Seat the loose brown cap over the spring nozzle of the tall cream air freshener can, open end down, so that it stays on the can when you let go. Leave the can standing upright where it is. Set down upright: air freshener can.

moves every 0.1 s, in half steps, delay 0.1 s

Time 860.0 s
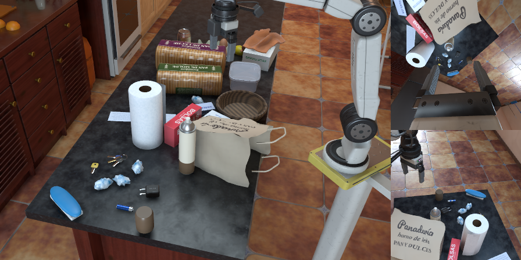C538 R522624491500600500552500415068

hold
R495508493
R487522484500502502500
R476542472500506502500
R468558460500510502500
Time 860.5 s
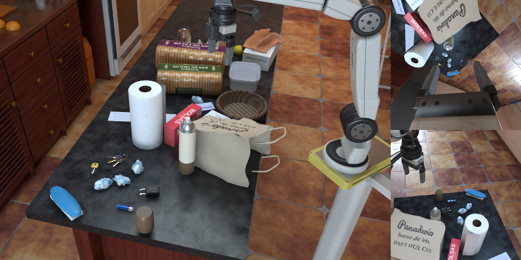C538 R520627489499600500551500414068

R460572449497512504500
R455580442497514506500
R452582439499516508500
R451582441499518508500
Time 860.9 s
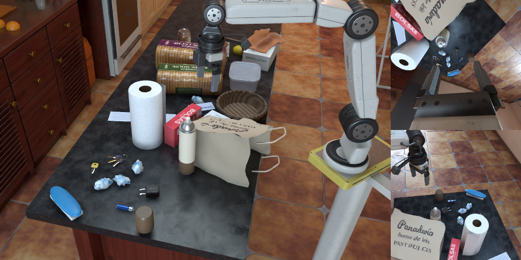C538 R511643478496600499543501410068

R451582441497520508500
R452582439496522510500
R450582437496522510500
R450580439497520508500
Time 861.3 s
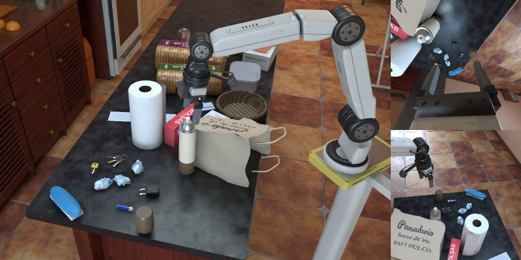C538 R501660466490599498529501404068

R450580439497520508500
R452580439499520508500
R452582439499518508500
R452582439499516508500
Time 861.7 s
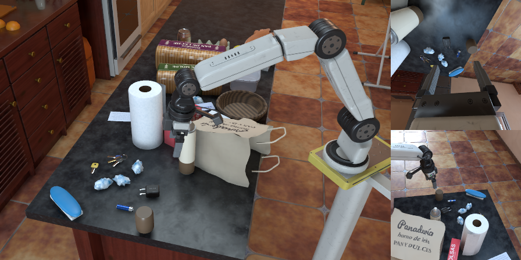C538 R491677453485599499515501401068

R451582441497516508500
R453584443497514506500
R456584448499510504500
R459582453
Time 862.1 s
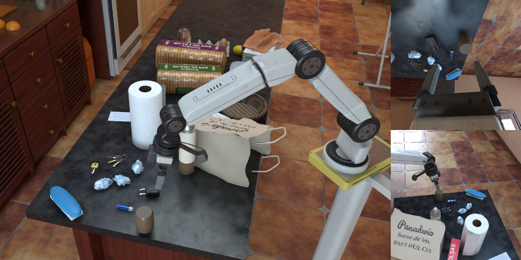C538 R481694441480598499504500400068

R468574462
R476564474
R484548485
R491534494
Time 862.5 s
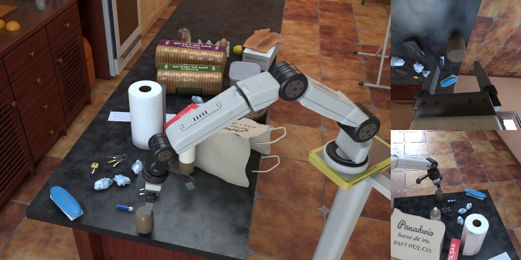C538 R474709434480598500503500400068

R496520499
hold
hold
R500502500
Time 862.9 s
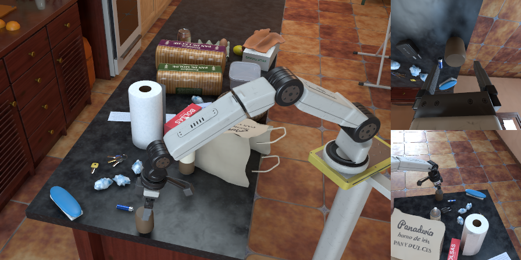C538 R473713433480598500503500400068

R496514501
R494530501
R489546502498500502500
R489556502
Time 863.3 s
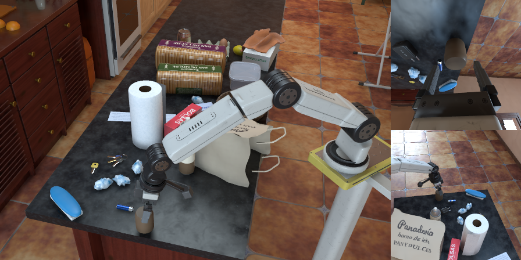C538 R473717433479598500503500400068

R489552502
R492542499500500500490
R494528499
R498518500
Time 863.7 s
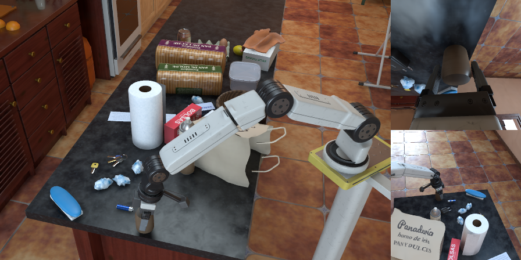C538 R470727434479598499503499400058

R498508500
hold
hold
hold
R500500500500500500495
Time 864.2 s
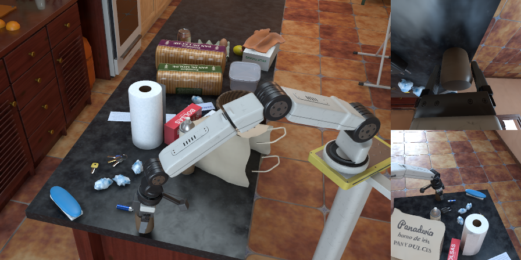C538 R470728434479598499503499400058

hold
R500500500500500500495
hold
R500500500500500500495
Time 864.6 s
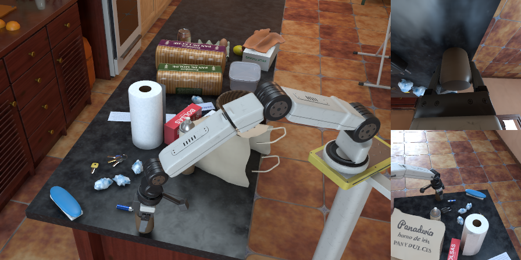C538 R470728434479598499503499400050

hold
R502492500500500500495
R502478502500500500504
R503458507
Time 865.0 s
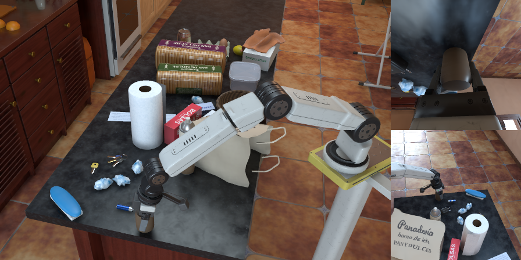C538 R470727434479598499503499400047

R506440515
R511424528500502500500
R516414539500502500504
R520410548500502498500
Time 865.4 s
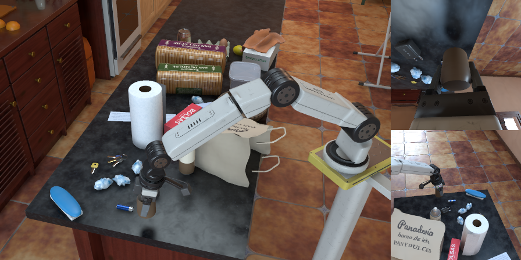C538 R472714438479598499502499400047

R523412555500502498500
R526416559500504500500
R528418562
R530422564502502500500
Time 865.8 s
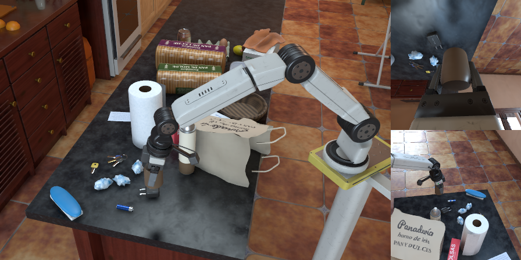C538 R477696449479598499500499400047

R531424568502502498500
R532428572500504498500
R534432573
R536438575500502500500
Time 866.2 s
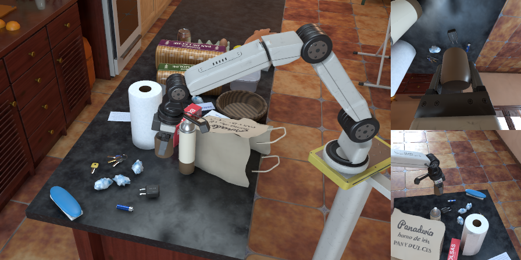C538 R484680464479598500499500400046

R539444580502502500500
R541456582
R541472580
R539488569
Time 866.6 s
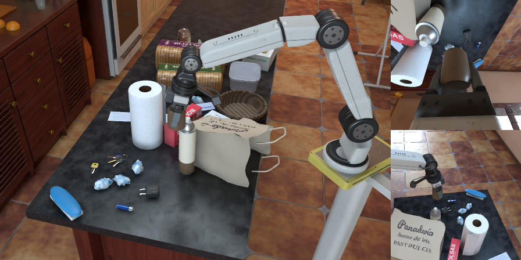C538 R492670480479598501498500400046

R533500556
R524506541500502500500
R514508527
R508506514
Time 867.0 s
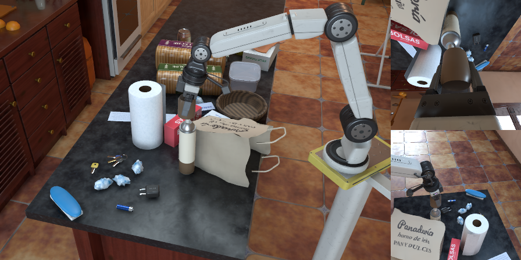C538 R498670491479598501497500400046

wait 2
R500500500
hold
R500502500
R500516502
R501530504
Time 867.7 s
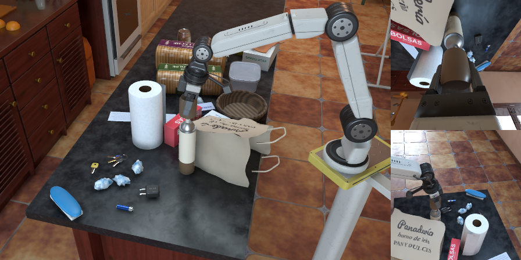C538 R499670492479598501497500400046

R501538504
R502540502
R500534500
R500524500
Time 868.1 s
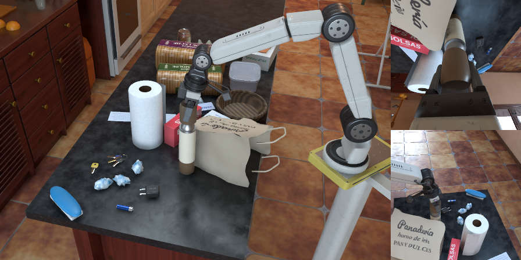C538 R499677493479598501497500400046

R500518500
R500516500
R500514500
R500518500
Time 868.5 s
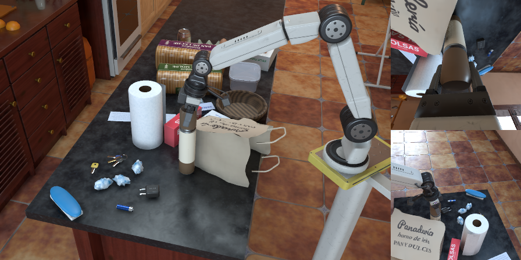C538 R499681493479598501497500400047

R502522500500500498504
R502524500
R502516500500500498504
hold
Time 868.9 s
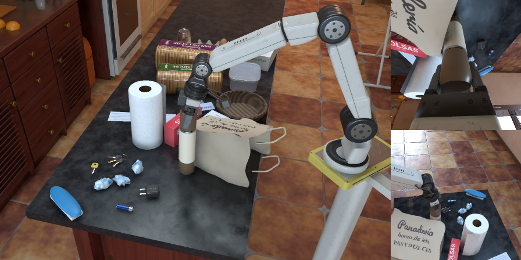C538 R499683493479598501497500400048

hold
hold
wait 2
R500502502
R500498502500500500519
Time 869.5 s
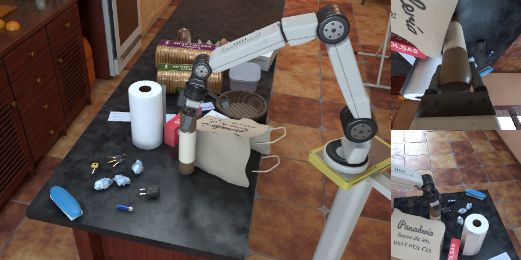C538 R499683493479598500497500400049

hold
hold
R500498500
R500496500
R502484498
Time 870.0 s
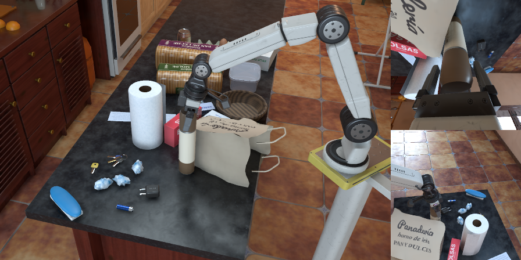C538 R499683493479598500497500400068

R504466499
R508444499
R512428500
R514416500
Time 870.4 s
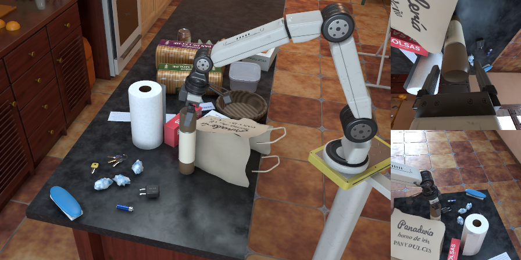C538 R500677493479598500497500400068

R514414500
R512422500
R510436500
R506454499
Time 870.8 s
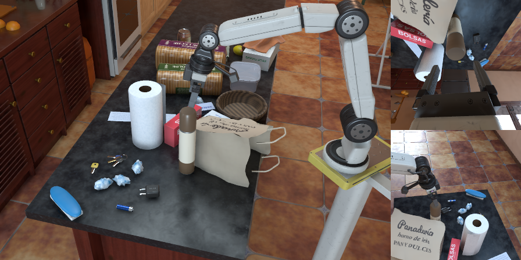C538 R503660493479598500497500400068

R504470499
R502486500
hold
R500500500
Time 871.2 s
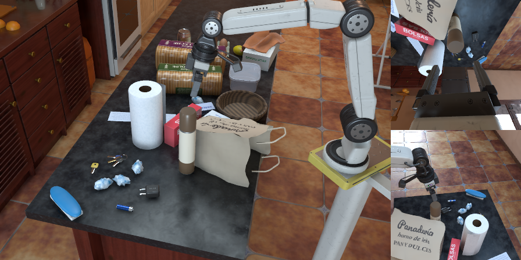C538 R504652493479598500497500400068

hold
hold
hold
hold
